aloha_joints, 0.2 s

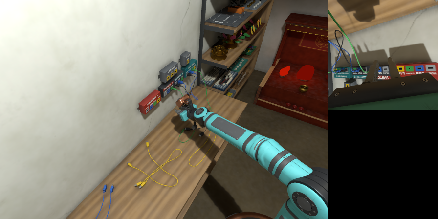R joints 20 -3 113 66 9 -76, 778 -223 213, 90 -17 -41, 14 99 -10, 26. Camera 213 449 1037, 52 -51 -68, -73 -68 -6
[0.345, -0.046, 1.975, 1.154, 0.160, -1.329, 0.24]

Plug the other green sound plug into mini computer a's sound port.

[0.287, -0.044, 2.018, 1.288, -0.060, -1.286, 0.24]
